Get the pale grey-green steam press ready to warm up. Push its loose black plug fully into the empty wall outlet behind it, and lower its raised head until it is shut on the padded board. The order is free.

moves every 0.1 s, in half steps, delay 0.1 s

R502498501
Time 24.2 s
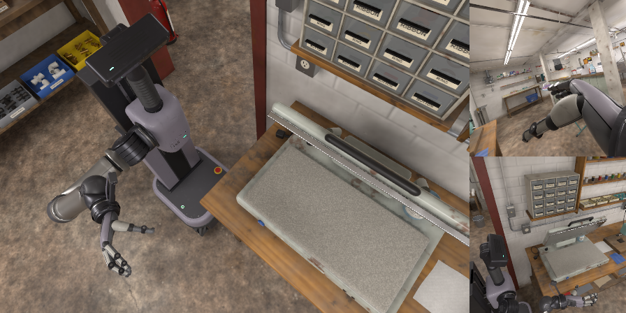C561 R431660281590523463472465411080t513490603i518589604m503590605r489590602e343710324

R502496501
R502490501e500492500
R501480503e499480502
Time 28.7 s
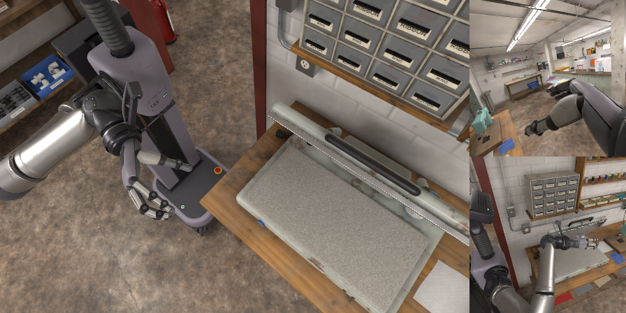C561 R468610297587540470478478405073t513498605i518583606m503585605r490584602e367631314

R623536554517496510500t500508501i500497501m500496501r500497500e618466497
R621536553515496511500t500493499i500502499m500498500
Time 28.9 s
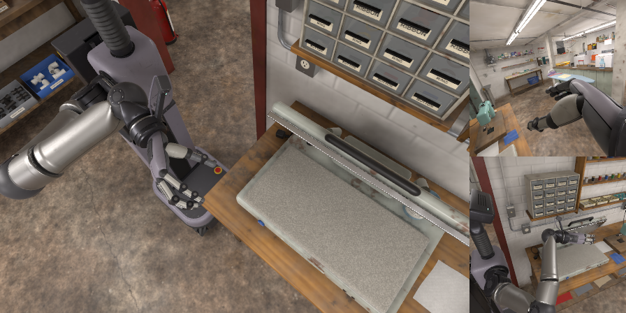C561 R479613302586544473479483404066t513503606i518581607m503583605r490583602e378627313

R621536553515498511500t500501500i499500500r500497500
R621536553517498512500t501513500i500492501m500495500
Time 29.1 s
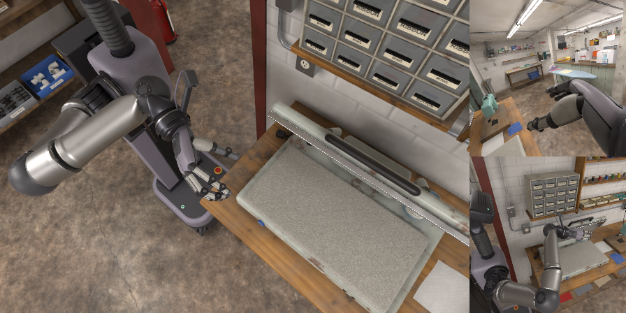C561 R486616305585547476480486403065t513504606i518581607m503581606r490582602e388624313

R623536554517498510500t500498499i500503499m500497500r500497500
R621536553517496510500t500496498i501505498
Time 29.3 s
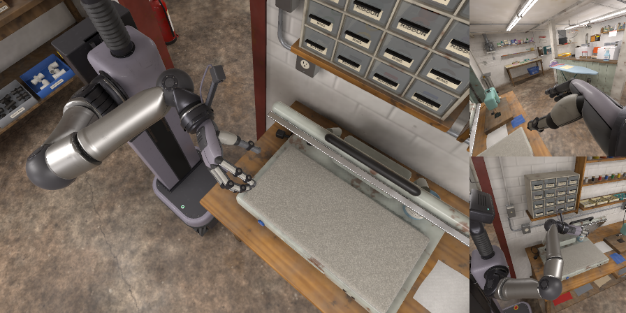C561 R497619309583551478481490402061t513505606i517578607m503580605r490580602e398621315

R621536553516496509500t500493498i500504497m500498499r500497500e617500543
R621536553516496509500t500501500i500505499m500498500e617508552
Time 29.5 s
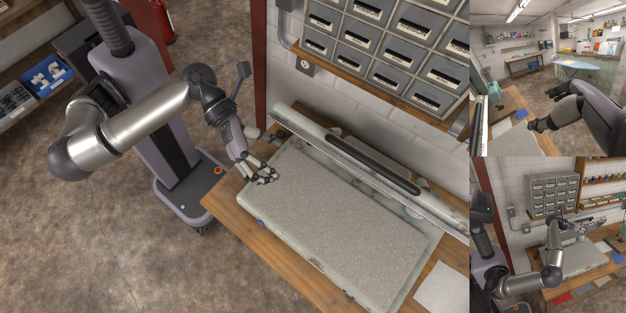C561 R509623315581556483482495402062t513503605i517578607m503578606r490578602e408620318

R621536553516498509500t500515500i500497500m500494499r500498500
R617536552516498509500t500501500i500500499m500499500
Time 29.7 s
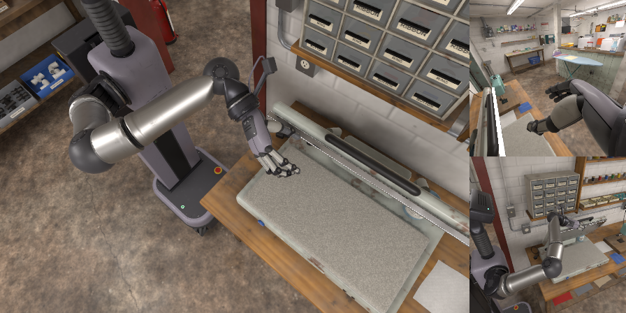C561 R520626319580559486483500401062t513503605i517580607m503576605r490577602e418620322

R611532551516498509500t500498499i500495498m500499500r500498500
R591526542512498508500t500499499i500503499m500499500
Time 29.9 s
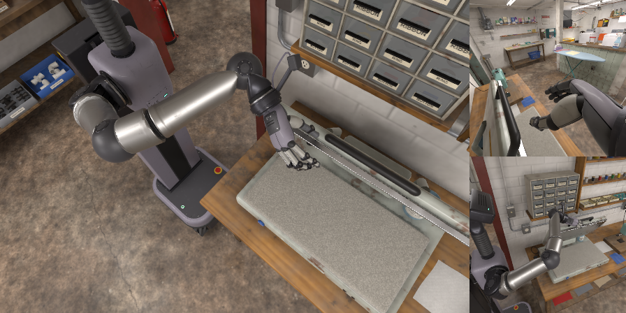C561 R527629322578561489483503401052t513510605i517578607m504574605r490576602e428621328

R566520533508498506500t500507499i500501500m500497500r500499500
R537510519t500498500i500498500m500501500
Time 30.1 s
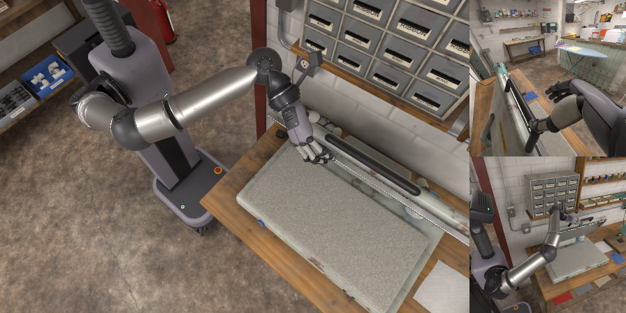C561 R538632327576564492484507402056t513507604i517578606m504574605r490575602e436623335

Rm500502500
hold
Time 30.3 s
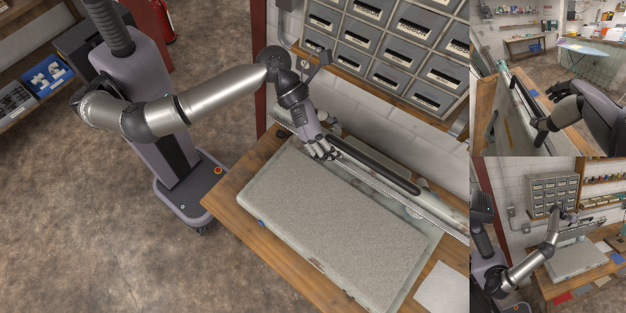C561 R541633329575565493484508402053t513509604i517576606m504573605r490575602e440624339

hold
hold
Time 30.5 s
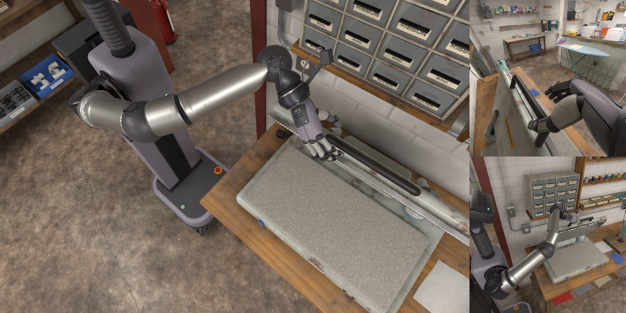C561 R541633329576565493484508402057t513505605i517575605m503575605r490575602e440624340

R499498502
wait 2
R499496502
R498496504
hold
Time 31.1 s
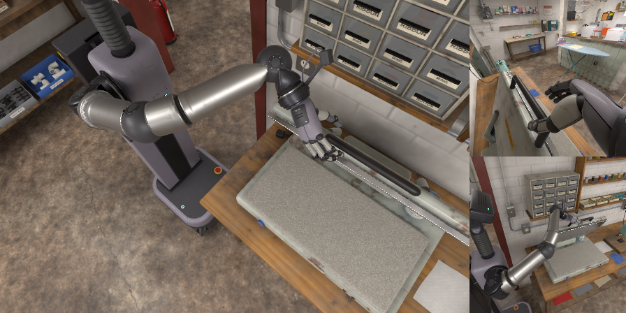C561 R541633329576565493484508402058t513504604i517575605m503575605r490575602e440624340

hold
hold
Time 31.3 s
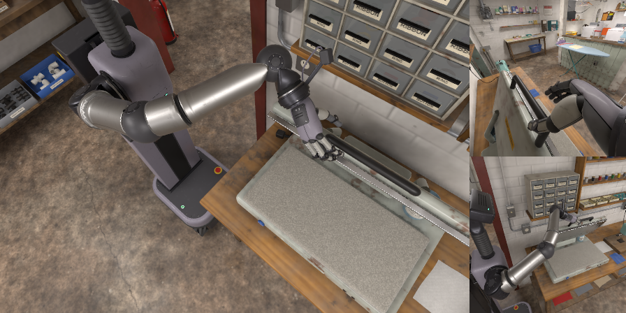C561 R541633329576565493484508402058t513504604i517575605m503575605r490575602e440624340

hold
R509508500t500502500i500499500m500499500r500497500
R519518498501500503500t500510500i500495500m500497500r500495500
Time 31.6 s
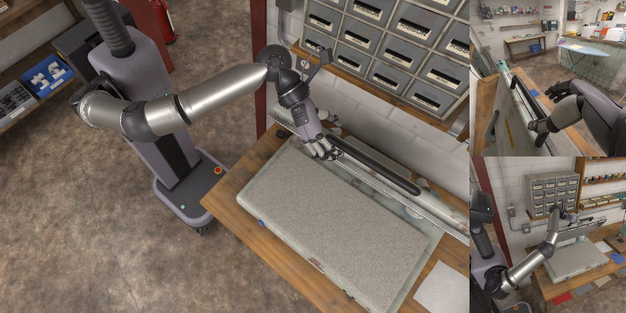C561 R541633329576565493484508402058t513504604i517575605m503575605r490575602e440623340

R528530495t500505500i500496500m500495500r500495500
R533534495500502504500t500504500i500492500m500491500r500495500
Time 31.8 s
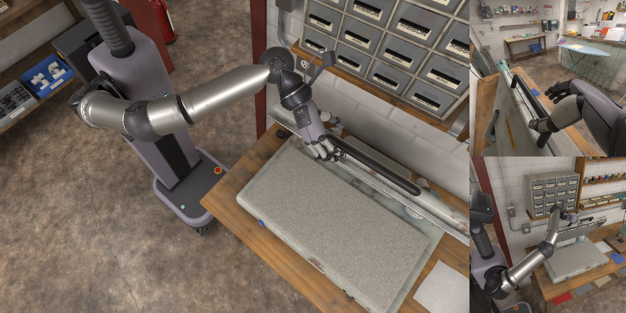C561 R543635328575565494484508402051t513509605i517572605m504573605r490572602e441624341

R533534495500502504500t500504500i500496500m500495500r500495500
R528530495i500495500m500495500r500495500
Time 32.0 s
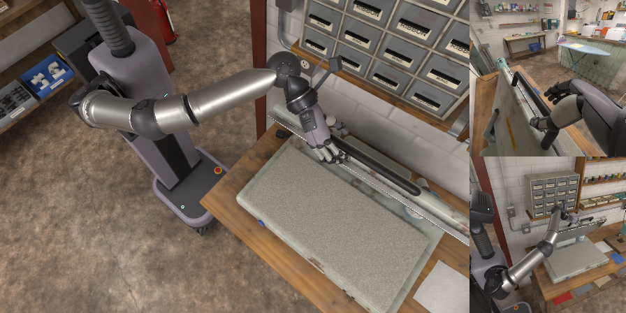C561 R546638328574566493484508402045t513510605i517568606m504568605r490569602e444626343

R519520498i500496500m500496500r500496500
Rt500502500i500497500m500499500r500495500
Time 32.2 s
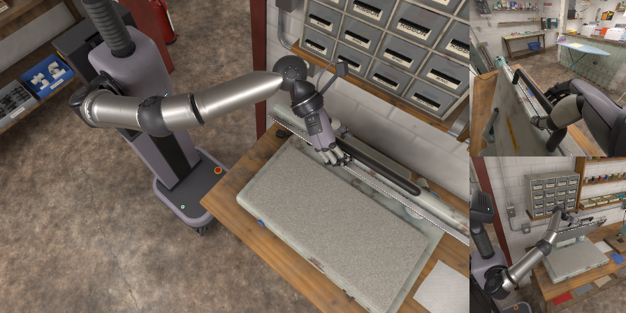C561 R548641327574567493483508402041t513513605i517567606m504566605r490566602e446628346

R503502503500500500500t500506499i500495499m500499500
R500500504t500507499i500495499
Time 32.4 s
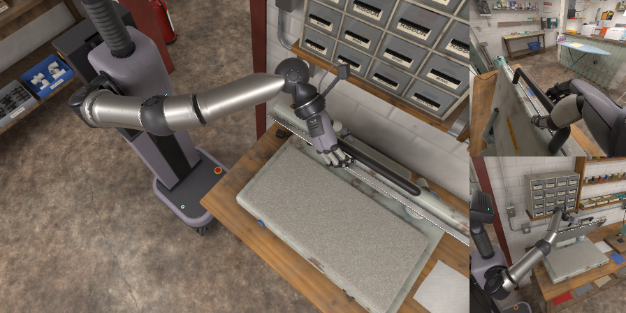C561 R549642327574567493483509402038t513514605i517566606m504564605r490564602e447629348

R500498504t501510499i500492499m500496500r500496500
Rt501509498i500491499m500495499r500496500
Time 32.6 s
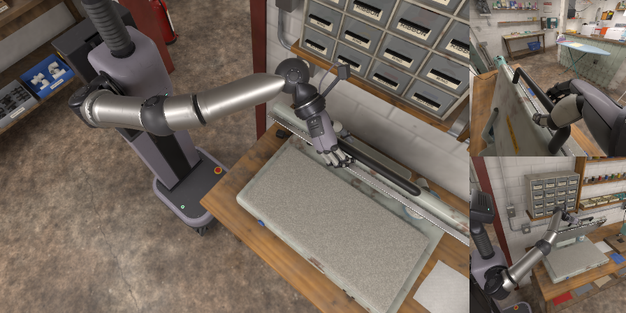C561 R549642327574567493483509402033t513519604i517565605m504565605r490562602e447629348

Rt501508498i500490499m500495499r500496500
Rt500508498i500489498m500495499r500496500
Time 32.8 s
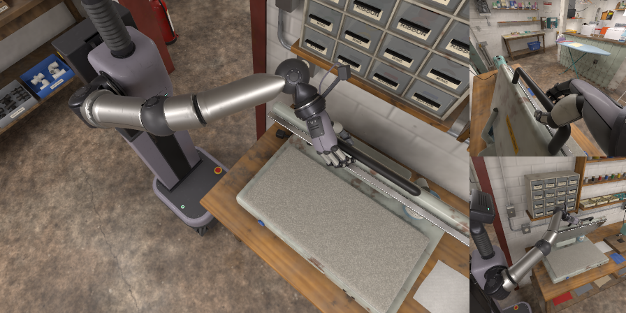C561 R549642326573567493483509402024t514525603i517563605m504561605r490559602e447629348

Rt500507499i500489499m500496500
Rt500506499i501489498m500496500r500497500
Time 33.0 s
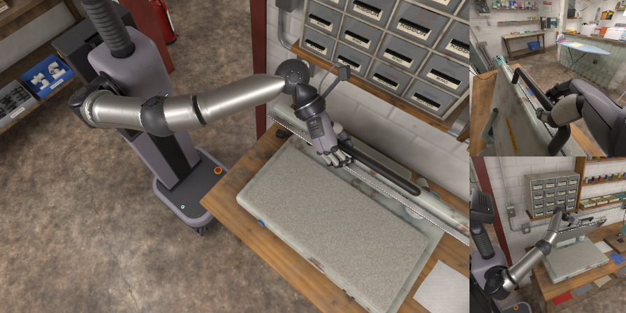C561 R549642326573568493483509402018t514529602i517561605m504558604r490557602e447629348

Rt500507499i501487498m500496500r500497500
R500498509t500508498i500486497m500496500r500496500
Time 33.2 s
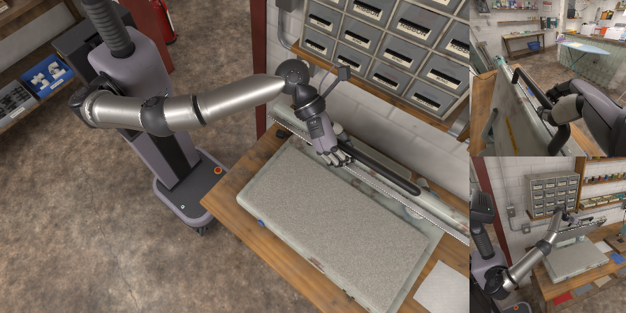C561 R549642326573568493483509402015t514531602i517561605m504556604r490555602e447629348

R494504499499498502500t500509497i500484496m500496499
R485514489t500510496i500482496m500496499r500497500
